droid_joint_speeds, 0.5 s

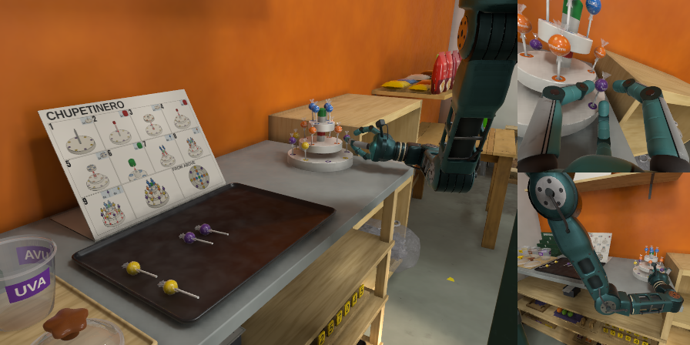R joints 45 15 75 97 -88 6, 581 -186 896, 100 7 2, 7 -99 -15, 33, tips 0 -25 153, 21 12 153, -21 12 152. Torso joints 600. Base. Camera -341 796 1237, 79 -51 -33, -55 -84 -1

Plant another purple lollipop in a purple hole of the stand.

[-0.08, -0.08, 0.98, -0.65, 0.33, 2.07, 0.77, 0.000, 0.000, 0.000, 0.000, 0.000, 0.000, 0.000, 0.000, 0.000, 0.000, 0.000, 0.000, 0.000]
